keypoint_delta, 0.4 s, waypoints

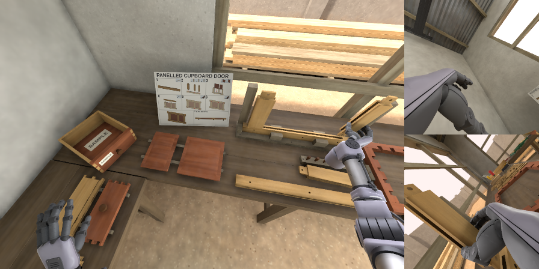R 717 577 471, 27 0 96, 96 -1 -27, 40, tips 15 20 124, 23 75 125, 5 75 125, -13 75 122, -33 68 109. L -372 521 91, -21 18 96, 3 98 -17, 96, tips 15 12 123, 26 -105 124, 5 -106 125, -16 -106 122, -40 -102 103. Base. Head -12 54. Camera 752, 0 81 59, 100 0 0

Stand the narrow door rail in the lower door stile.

R502503500514510495485508503t505548479i498471490m500481494r501490497l498498500 L500500500i500500500m500500500 B500500500
